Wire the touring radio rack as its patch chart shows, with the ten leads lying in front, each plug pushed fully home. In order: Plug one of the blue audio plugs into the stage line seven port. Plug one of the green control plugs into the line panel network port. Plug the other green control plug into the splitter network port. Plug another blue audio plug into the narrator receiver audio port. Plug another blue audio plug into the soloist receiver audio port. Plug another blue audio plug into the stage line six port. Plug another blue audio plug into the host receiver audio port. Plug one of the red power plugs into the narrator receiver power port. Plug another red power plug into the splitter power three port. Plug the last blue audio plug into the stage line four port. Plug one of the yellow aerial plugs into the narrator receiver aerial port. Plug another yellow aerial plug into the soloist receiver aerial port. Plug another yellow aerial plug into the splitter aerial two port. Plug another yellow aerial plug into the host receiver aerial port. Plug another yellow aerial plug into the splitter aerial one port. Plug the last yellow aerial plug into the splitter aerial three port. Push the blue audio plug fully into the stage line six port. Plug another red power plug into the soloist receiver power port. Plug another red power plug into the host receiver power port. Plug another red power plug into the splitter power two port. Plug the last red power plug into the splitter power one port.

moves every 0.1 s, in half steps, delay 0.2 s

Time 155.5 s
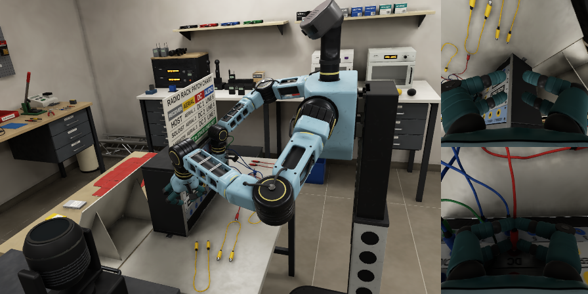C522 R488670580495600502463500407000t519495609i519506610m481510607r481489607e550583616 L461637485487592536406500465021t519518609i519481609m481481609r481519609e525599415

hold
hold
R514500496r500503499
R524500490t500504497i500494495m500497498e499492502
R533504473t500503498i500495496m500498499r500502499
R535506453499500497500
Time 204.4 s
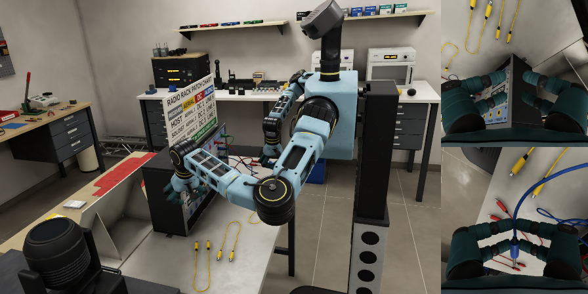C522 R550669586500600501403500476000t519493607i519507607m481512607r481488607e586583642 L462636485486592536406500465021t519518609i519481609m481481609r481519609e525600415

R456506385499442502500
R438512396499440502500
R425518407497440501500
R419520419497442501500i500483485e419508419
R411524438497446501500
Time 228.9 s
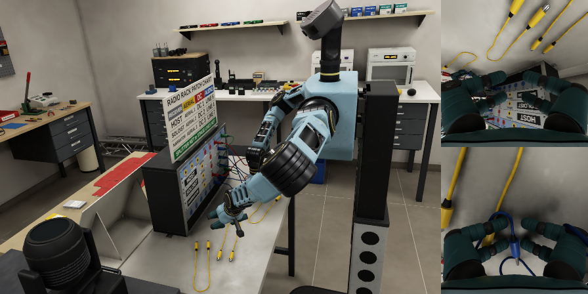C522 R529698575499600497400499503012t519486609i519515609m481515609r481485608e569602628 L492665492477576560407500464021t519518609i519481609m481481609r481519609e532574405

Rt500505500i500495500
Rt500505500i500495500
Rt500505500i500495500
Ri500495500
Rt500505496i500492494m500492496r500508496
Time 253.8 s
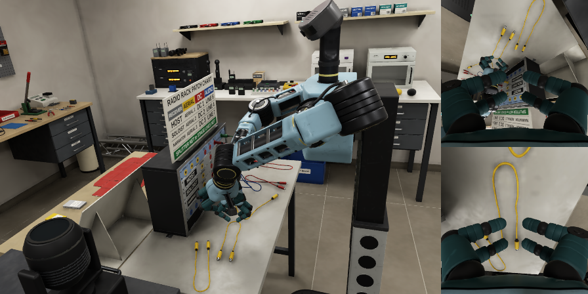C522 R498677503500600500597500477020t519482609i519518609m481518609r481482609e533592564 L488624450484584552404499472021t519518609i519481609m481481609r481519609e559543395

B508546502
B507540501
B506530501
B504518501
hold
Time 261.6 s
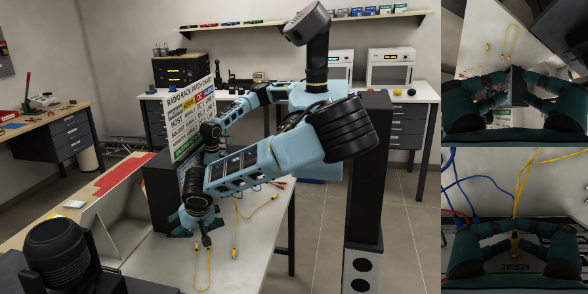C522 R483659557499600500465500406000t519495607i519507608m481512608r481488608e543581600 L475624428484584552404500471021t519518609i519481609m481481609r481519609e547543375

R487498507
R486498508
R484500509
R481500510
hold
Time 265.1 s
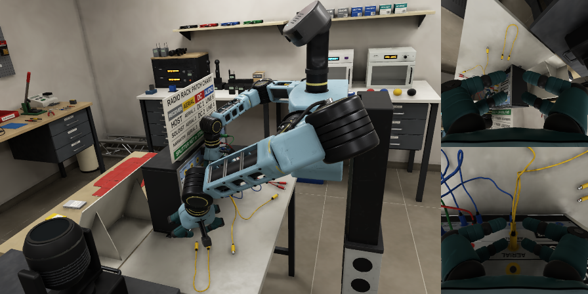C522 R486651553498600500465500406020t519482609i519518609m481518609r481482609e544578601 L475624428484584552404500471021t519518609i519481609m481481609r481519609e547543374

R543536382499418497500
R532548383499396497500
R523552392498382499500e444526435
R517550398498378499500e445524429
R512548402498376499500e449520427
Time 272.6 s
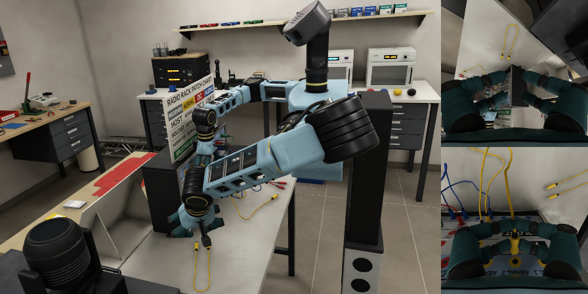C522 R479637535497600501464500407000t519494607i519506607m481512608r481488608e533574590 L475624428484584552404500471021t519518609i519481609m481481609r481519609e547543375

hold
hold
hold
hold
hold
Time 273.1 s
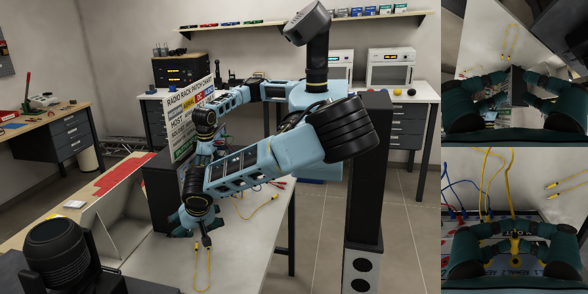C522 R479637535497600501464500407000t519494607i519506607m481512608r481488608e533574590 L475624428484584552404500471021t519518609i519481609m481481609r481519609e547543375

hold
R493496505499496497500
R485494508499492497500
R479496509
R482500508
R485502508
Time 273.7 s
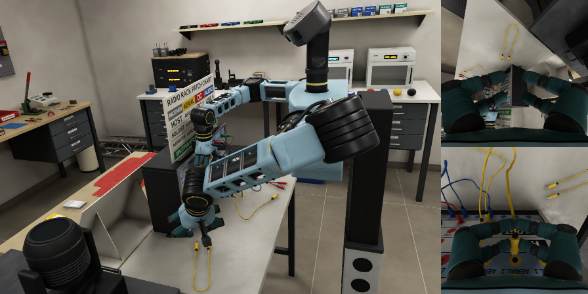C522 R477636536498600501467500406000t519494607i519506607m481512608r481488608e532574589 L475624428484584552404500471021t519518609i519481609m481481609r481519609e547543374

R487504507
R489502508
R490500506
R489498508
R486498508
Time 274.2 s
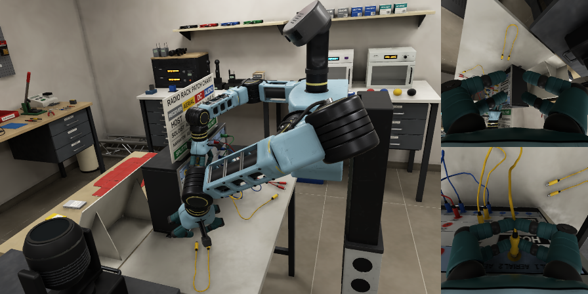C522 R474637537498600501467500405000t519494607i519506607m481512608r481488608e531574588 L475624428484584552404499471021t519518609i519481609m481481609r481519609e547543375

R484500509
R482500508
R482500508
hold
hold
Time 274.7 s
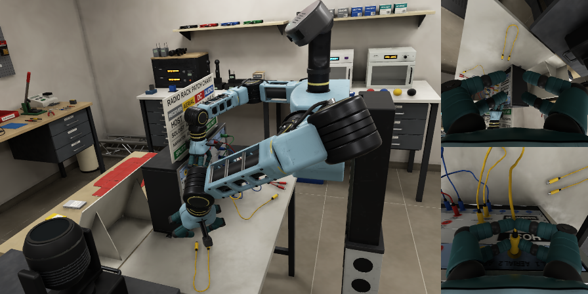C522 R472637537498600501468500405000t519494607i519506607m481512608r481488608e530575587 L476624428484584552404499471021t519518609i519481609m481481609r481519609e547543374

hold
hold
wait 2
R498500504
R504500502
R504500500
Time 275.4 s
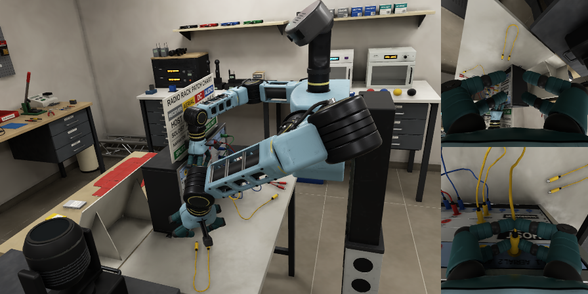C522 R472637537497600501467500405000t519494607i519506607m481512608r481488608e530575587 L475624428484584552404499471021t519518609i519481609m481481609r481519609e547543374

R505500498
hold
hold
hold
Ri500490493m500489493
Rt500502498i500495496m500493495r500507495
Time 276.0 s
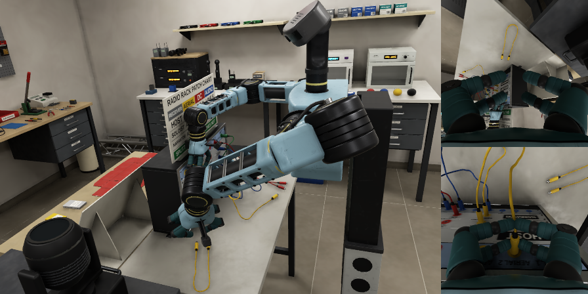C522 R472637537498600501467500406000t519494607i519506607m481512608r481488608e530575587 L475624428484584552404500471021t519518609i519481609m481481609r481519609e547543375

Rt500494501i500504500m500500499r500500499
Rt500489501i500511501m500505501r500494501
Rt500488501i500512501m500506501r500494501
Rt500492501i500509501m500506501r500495501
R504498502t500497501i500504501m500503501
Rr500499501
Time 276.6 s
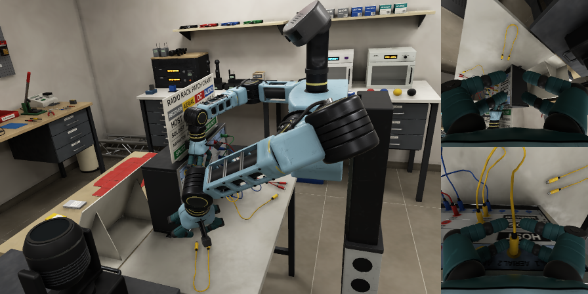C522 R472637537498600501467500405019t519482609i519517609m481517608r481482609e531575587 L475624428484584552404500471021t519518609i519481609m481481609r481519609e547543375

R504498502
R506490501
R510480499r500501500e501486503
R519466494e503480504
R527458488501502498500e504476505
R535454469499510497500e497480496
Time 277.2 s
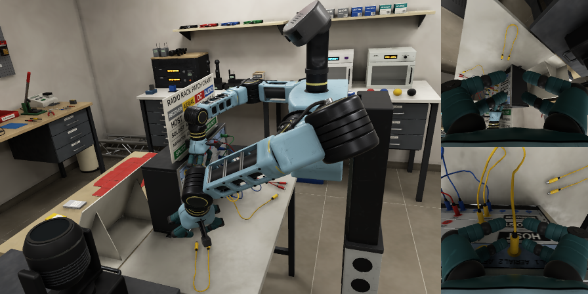C522 R473635537498600501467500405021t519481609i519519609m481519609r481482610e531573588 L475624428484584552404500471021t519518609i519481609m481481609r481519609e547543374

R540458447499522497500e490482485
R538472414497538496500e474488463
R532488395499552497500e464490444
R519506399498554499500
R507524415498552499500
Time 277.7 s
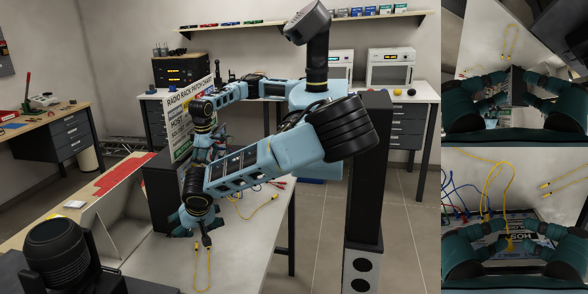C522 R480627526499600501454500411021t519481609i519519609m481519609r481482609e528569583 L475624428484584552404499471021t519518609i519481609m481481609r481519609e547543374

R496556436497554501500
R489588449497562501500
R485618453499574502500
R481634451499582502500
R481634451499582502500e486568433
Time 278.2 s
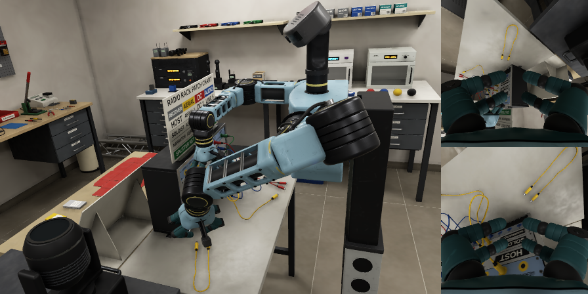C522 R480637509501600500421501439021t519482609i519519609m481519609r481482609e522576571 L475624428484584552404500471021t519518609i519481609m481481609r481519609e547543375

R483622456499574502500
R488596468500558504500
R491570479500542504500
R494544490500526504500
R497526496499516502500
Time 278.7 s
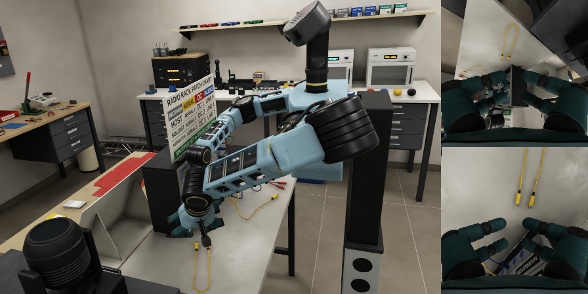C522 R476663500501600501401501488021t519482609i519519609m481518609r481482609e520588558 L475624428484584552404500471021t519518609i519481609m481481609r481519609e547543375

R499514497
R501506498499504502500
hold
hold
hold
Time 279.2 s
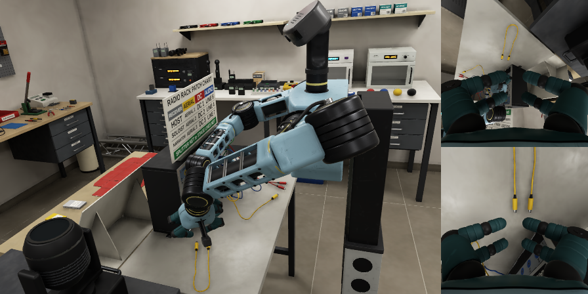C522 R475668498500600500400500498021t519482609i519519609m481518609r481482609e520590556 L475624428484584552404500471021t519518609i519481609m481481609r481519609e547543375

R502504501 L504504502
R502518501e499516497 L504516502e498518499
R502534501e499534497 L502534501e498536499
R504548502e498548499 L502548501e498552499
R504548502e500552500 L502548501e500554500
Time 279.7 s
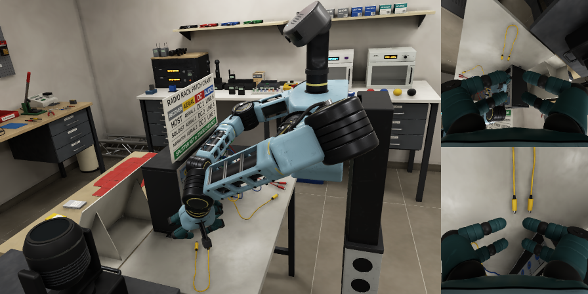C522 R475670498500600500400500498021t519482609i519519609m481518609r481482609e520593556 L475627428484584552404499471021t519518609i519481609m481481609r481519609e547545374

R502540501e498542499 L504538502e500544500
L504522502
hold
R504500502
hold
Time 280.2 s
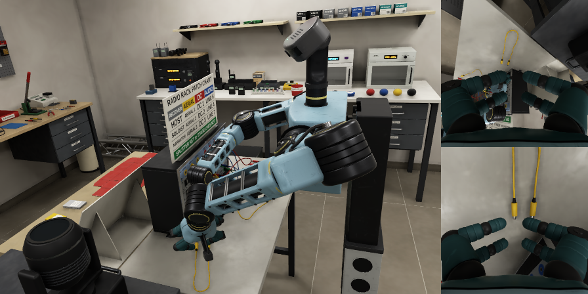C522 R475678498500600500400500498021t519482609i519519609m481518609r481482609e520600556 L475635428484584552404500471021t519518609i519481609m481481609r481519609e547553375

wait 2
R502518492
R503540481
R504568468
R505584462500498500500
R504580468
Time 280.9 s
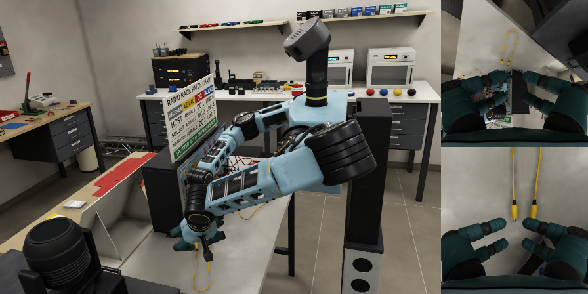C522 R475682497500600500400500499021t519482609i519519609m481518609r481482609e520604552 L475635428484584552404500471021t519518609i519481609m481481609r481519609e547553375

R504564480499498502500
R502542492 L504498502
R503526499
R503516499
R503510499
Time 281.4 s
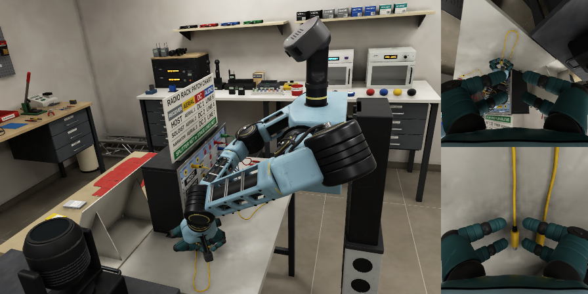C522 R475696491501600500400501498021t519482609i519519609m481518609r481482609e523611543 L475635428484584552404500471021t519518609i519481609m481481609r481519609e547553375

R503508499
R504508502
Rr500499500
hold
hold
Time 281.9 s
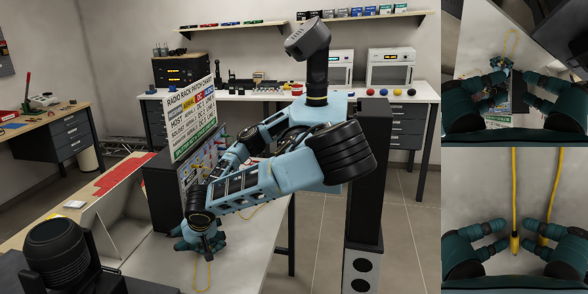C522 R475698491500600500400500497020t519482609i519518609m481518609r481483609e523612542 L475635428484584552404499471021t519518609i519481609m481481609r481519609e547553375

Rt500505501i500495501m500495501r500504501
hold
Rr500504501
Rt500505500i500495500m500495500r500504500 L502498501
Rt500505500i500495500m500500501r500500501
hold
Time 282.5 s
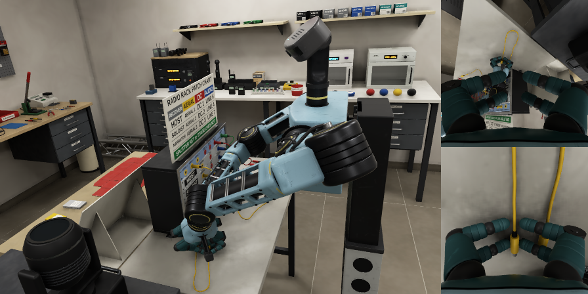C522 R475698491500600500400500497010t519487609i519513609m481514609r481486609e523612542 L475635428484584552404499471021t519518609i519481609m481481609r481519609e547553375

Rt500504501i500496501
Rt500504501i500496501m500501501r500499501
Rt500504501i500496501
Rt500501500i500499500
Rt500503498i500495497m500495497r500505497
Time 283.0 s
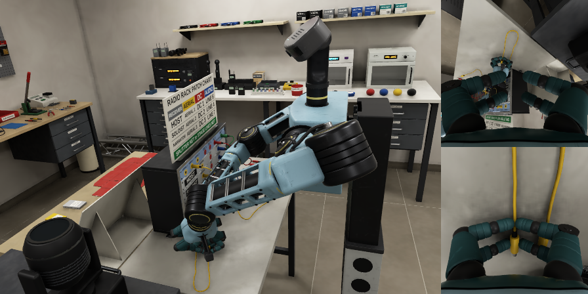C522 R475698491500600500400500497000t519493609i519508609m481514609r481486609e523612542 L475635428484584552404499471021t519518609i519481609m481481609r481519609e547553375

Rt500506495i500490493m500490494r500510494
Rt500508494i500487490m500487491r500513491
Ri500488491
R504498502
R504486502
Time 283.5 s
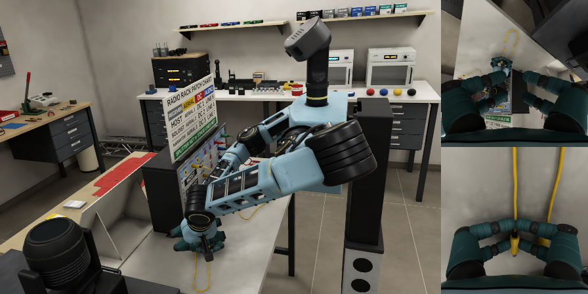C522 R475698491500600500400500497000t519494608i519507608m481512607r481488607e524612542 L475635428484584552404500471021t519518609i519481609m481481609r481519609e547553375

R506470501
R509452500500498500500e488470523
R525446496500492500500
R551450489500482500500
R582454479500472500500
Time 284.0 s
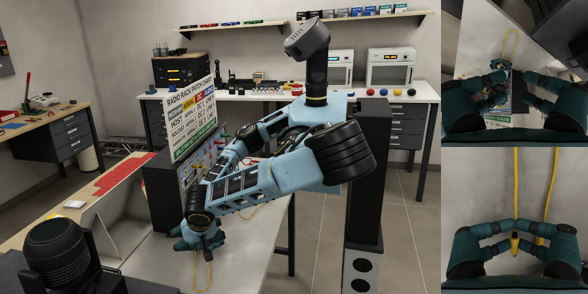C522 R476692491500600500400500496000t519495608i519506608m481512608r481488607e522608546 L475635428484584552404500471021t519518609i519481609m481481609r481519609e547553375

R607456474501462498500
R614452478497458496500e494472540
R609446491493456496500e497468548
R607434508488454493500
R613416523484448491500
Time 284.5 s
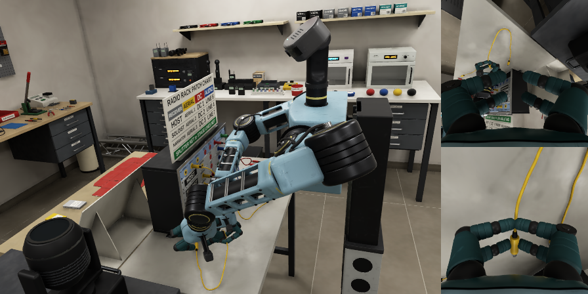C522 R496682487500600498404499471000t519495608i519506608m481512608r481488607e520602556 L475635428484584552404500471021t519518609i519481609m481481609r481519609e547553375

R618406530482444488500
R621400534483442486500
R609408534485448485500
R590418535490456485500
R568422546492466489500e524464556
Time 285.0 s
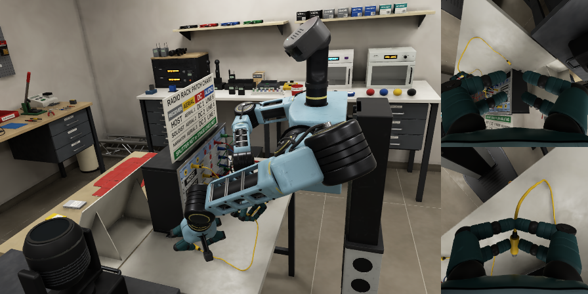C522 R520662492508599487423499436000t519495608i519506608m481512608r481488607e524594574 L475635428484584552404500471021t519518609i519481609m481481609r481519609e547553375

R552416567496474491500
R542406586498478495500
R539400596502480496500
R533408593503482499500
R525426580503486499500
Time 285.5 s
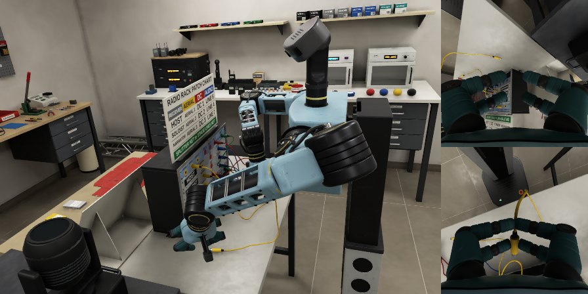C522 R531644506515598486437499422000t519495608i519506608m481512608r481488607e532585590 L475635428484584552404500471021t519518609i519481609m481481609r481519609e547553375

R505452571504486500500
R480480571507484504500
R452502583509478512500
R428518600513472518500e553496540
R415526611515470522500
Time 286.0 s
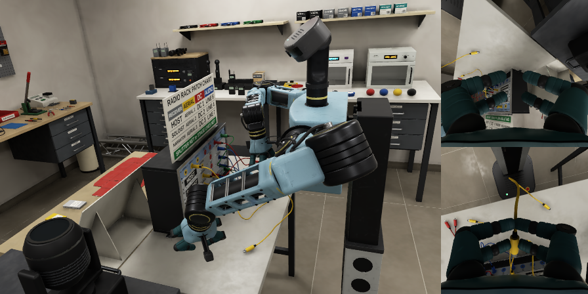C522 R530634523514599490447499415000t519495608i519506608m481512608r481488607e545581601 L475635428484584552404500471021t519518609i519481609m481481609r481519609e547553375

R410528611514470524500
R404530601512478520500
R390536588508486515500
R381540576
R382540566505498507500e474512486
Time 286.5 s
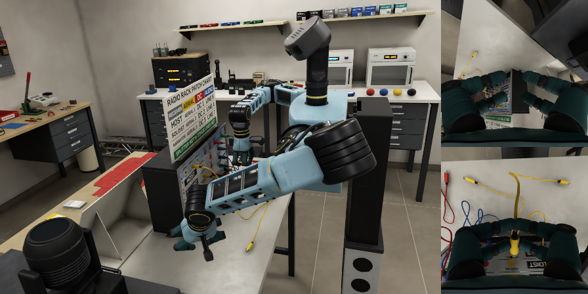C522 R510640544501600499464499407000t519495608i519506608m481512608r481488607e554582607 L475634428484584552404499471021t519518609i519481609m481481609r481519609e547552374

R398534554e472506485
R422524539
R447514526
R467508514
R481506510
